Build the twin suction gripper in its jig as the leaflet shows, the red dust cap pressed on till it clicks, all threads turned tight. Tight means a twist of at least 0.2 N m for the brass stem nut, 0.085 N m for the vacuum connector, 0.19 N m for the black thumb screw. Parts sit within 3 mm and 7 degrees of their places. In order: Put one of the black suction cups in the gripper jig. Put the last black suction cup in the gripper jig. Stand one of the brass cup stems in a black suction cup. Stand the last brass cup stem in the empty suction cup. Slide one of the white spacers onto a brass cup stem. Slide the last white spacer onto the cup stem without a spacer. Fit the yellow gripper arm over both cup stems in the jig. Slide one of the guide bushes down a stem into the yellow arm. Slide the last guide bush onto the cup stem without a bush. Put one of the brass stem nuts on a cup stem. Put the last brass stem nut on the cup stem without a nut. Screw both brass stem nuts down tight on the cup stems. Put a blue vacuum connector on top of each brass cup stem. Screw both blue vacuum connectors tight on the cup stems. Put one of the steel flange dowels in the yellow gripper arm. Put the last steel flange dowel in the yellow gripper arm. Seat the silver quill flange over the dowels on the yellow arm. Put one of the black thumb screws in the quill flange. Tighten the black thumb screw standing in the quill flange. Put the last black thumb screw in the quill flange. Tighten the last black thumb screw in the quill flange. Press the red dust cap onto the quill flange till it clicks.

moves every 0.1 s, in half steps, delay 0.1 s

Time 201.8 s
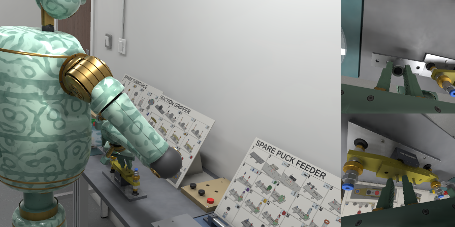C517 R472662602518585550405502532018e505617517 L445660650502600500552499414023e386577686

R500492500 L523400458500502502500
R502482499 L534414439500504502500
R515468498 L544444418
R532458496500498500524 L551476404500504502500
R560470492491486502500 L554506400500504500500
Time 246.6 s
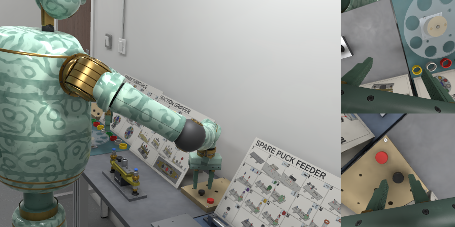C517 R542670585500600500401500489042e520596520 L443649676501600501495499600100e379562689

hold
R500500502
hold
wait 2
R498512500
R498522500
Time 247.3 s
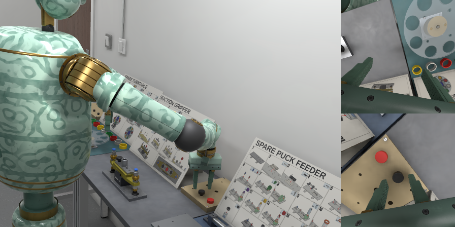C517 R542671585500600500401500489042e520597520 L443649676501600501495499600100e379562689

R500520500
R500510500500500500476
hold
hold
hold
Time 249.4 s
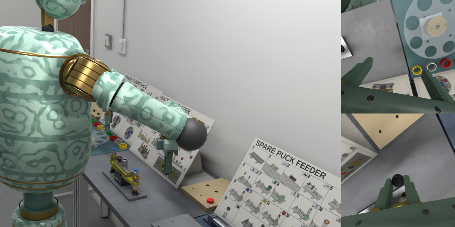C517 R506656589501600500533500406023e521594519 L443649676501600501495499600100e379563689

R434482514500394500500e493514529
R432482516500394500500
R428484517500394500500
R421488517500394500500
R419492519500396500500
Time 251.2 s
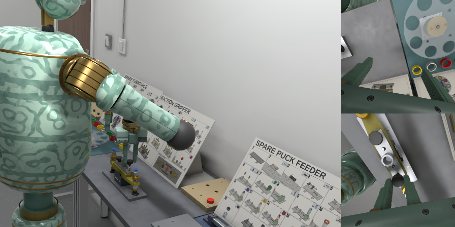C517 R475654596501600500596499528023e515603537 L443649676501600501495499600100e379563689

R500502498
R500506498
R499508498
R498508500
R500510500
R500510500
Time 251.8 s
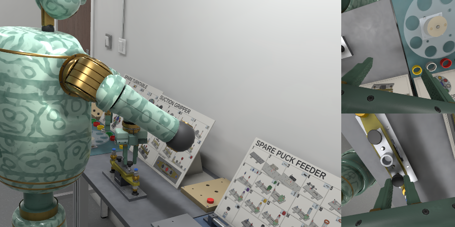C517 R475656596501600500596499528023e514604536 L443649676501600501495499600100e379563689

R499506498
hold
hold
hold
R500504500
R500510500500508500500
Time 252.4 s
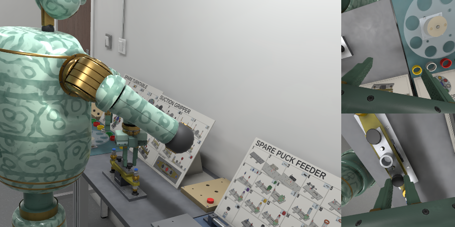C517 R475657596501600500596499528023e513605535 L443649676501600501495499600100e379563689

R500508500500546500500
R500504500500588500500
R500502500500608500500e500500500
R500502502500612500500
R500502502500614500500
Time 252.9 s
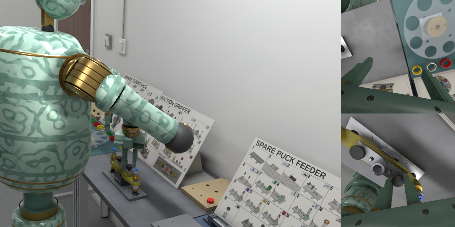C517 R475659596501600500597499474023e513605536 L443649676501600501495499600100e379563689

R500502502502612500500
R500502502502612500500e499502498
R500502500500612500500
R502502500500612500500
R502502500500612500500
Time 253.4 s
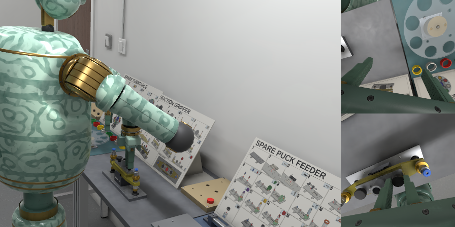C517 R475659596501600500525500403023e514604536 L443649676501600501495499600100e379563689

R502502500500612500500e498502500
R502502500500612500500
R502502500500612500500
R502502500500612500500
R502502500500612500500
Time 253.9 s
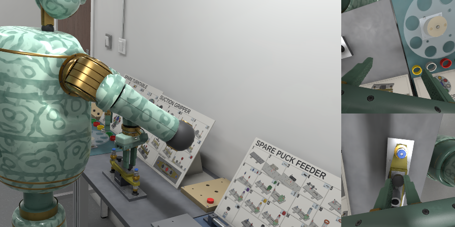C517 R475659596501600500428501430023e514603537 L443649676501600501495499600100e379562689

R502502500502612500500e500502498
R502502499502612500500
R502502499500612500500
R502502499500612500500
R502502499500614500500e498500500
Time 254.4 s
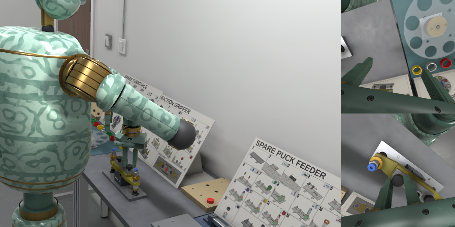C517 R475659596501600501404500527023e515602537 L443649676501600501495499600100e379563689

R500502498500614500500
R500502498500604500500
R500502498500566500500
R500502498500524500500
hold
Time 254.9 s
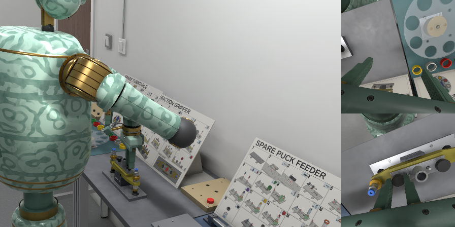C517 R475659596501600500462500593023e515601537 L443649676501600501495499600100e379562689

hold
R500502500500498500510
hold
hold
hold
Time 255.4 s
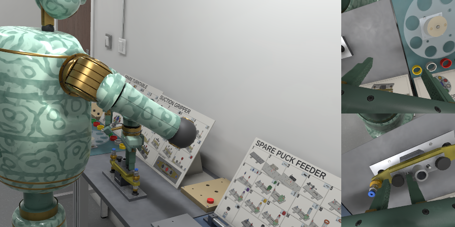C517 R475659596501600500464500593033e515601537 L443649676501600501495499600100e379562689

R500498498500492500500
R499498498500452500500
R498498500500406500500e497508497
R498500500500386500500
R498500500500382500500
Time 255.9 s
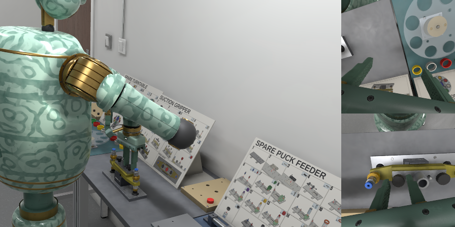C517 R475659596501600500426500567033e515602537 L443649676501600501495499600100e379563689

R500498500500382500500
R500498500500382500500e496506499
R500500500500382498500
R498500500500380498500
R498498500500380500500
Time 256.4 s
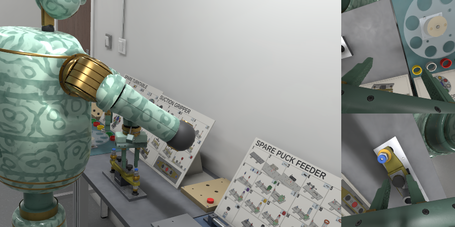C517 R475659596501600501407501464033e514603536 L443649676501600501495499600100e379563689

R500500500500382500500e496506499
R500500500500382498500
R500500500500382498500
R500498500500382500500
R500498500500382500500e497506497
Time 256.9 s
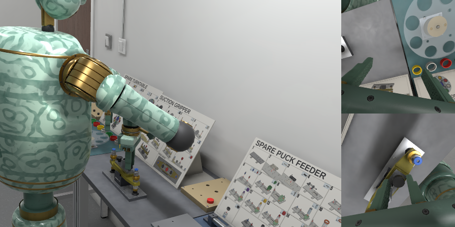C517 R475659596501600500491500400033e514603536 L443649676501600501495499600100e379563689

R500500498500382500500
R499500498500382500500
R498500500500380498500
R498500500500382498500e495506497
R500498500500382500500
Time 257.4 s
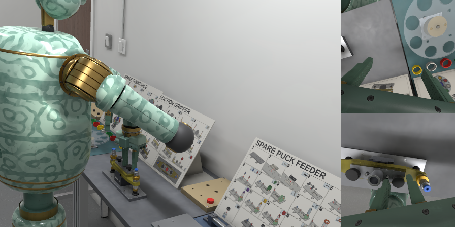C517 R475659596501600500585499448033e514604536 L443649676501600501495499600100e379563689

R500498500500380500500
R500500500500382500500
R500500500500390500467e497510495
R500500500500432500500
R499500498500474500500
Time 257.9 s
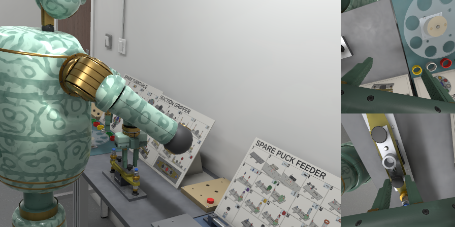C517 R475659596501600500587499550024e513606536 L443649676501600501495499600100e379563689

hold
R500500498500510502500
R500500498500552502500
R500500498500594500500
R499500498500614500500
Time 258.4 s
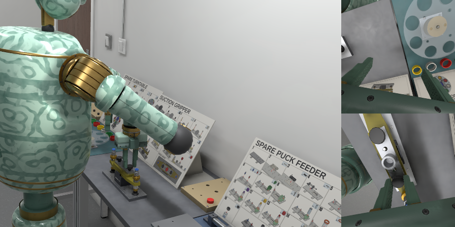C517 R475659596501600500596499528023e513606535 L443649676501600501495499600100e379563689

R498500500500618500500e500498500
R498500500500618502500
R498500500500618502500
R498500500500620500500
R498500500500618500500e502500500
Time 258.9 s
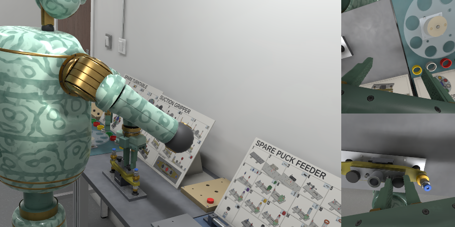C517 R475659596501600500560500420023e514604536 L443649676501600501495499600100e379562689

R498500500500618500500
R498500500502620500500
R500500500502620500500
R500500500500618502500e500502498
R500500500500618502500
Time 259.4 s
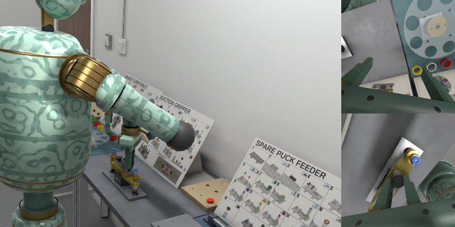C517 R475659596501600500455500411023e514603536 L443649676501600501495499600100e379563689

R500500502502618500500
R500500502500618500500
R500500500500618500500e500500500
R500500500500618500500
R500500500500618500500
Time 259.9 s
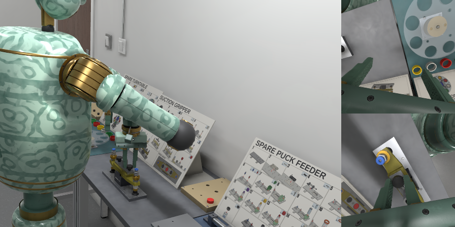C517 R475659596501600500401501489023e515603537 L443649676501600501495499600100e379563689

R500500500500618500500
R500500500500620500500e500500500
R500500500500620500500
R500500500500612500500
R500500500500568500500
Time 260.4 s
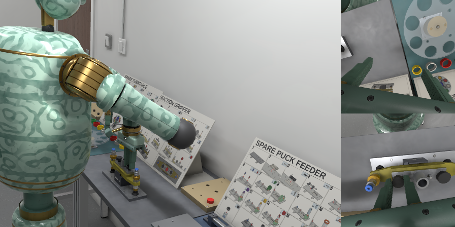C517 R475659596501600500446500584023e515602537 L443649676501600501495499600100e379563689

R500500500500524500500
hold
hold
R502500499500500500510
hold
hold
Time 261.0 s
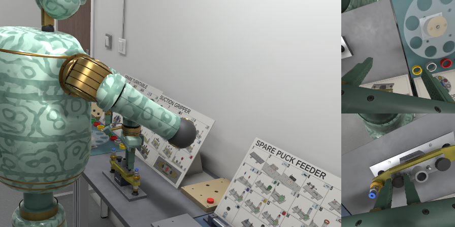C517 R475659596500600500464500593025e515601537 L443649676501600501495499600100e379563689

hold
R498498500500492500500
R498498500500450498500
R498500500500406498500e495508497
R500500500500386500500
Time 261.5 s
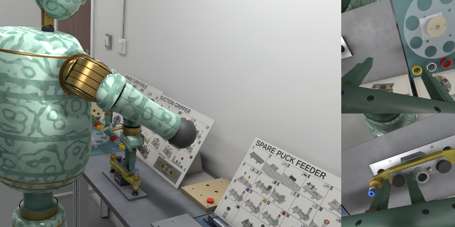C517 R475659596501600500450500587033e515601537 L443649676501600501495499600100e379563689

R500500500500382500500
R500498500500380500500
R498498500500382500500e499506498
R498500500500382500500
R498500500500382500500
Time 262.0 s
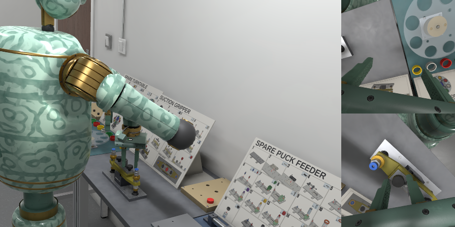C517 R475659596501600500400501496033e515602537 L443649676501600501495499600100e379563689

R500498500500382498500
R500500500500380498500e497506497
R500500500500380500500
R500500498500382500500
R500498498500382498500
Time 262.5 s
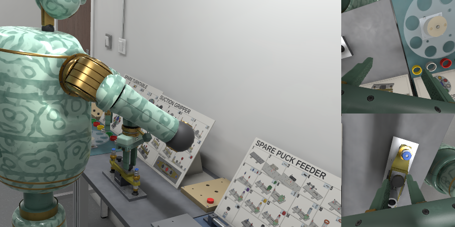C517 R475659596500600500470500405033e514603536 L443649676501600501495499600100e379562689

R498500500500382498500e497506497
R498500500500382500500
R500500500500380500500
R500498500500382500500e497506497
R500498500500382500500
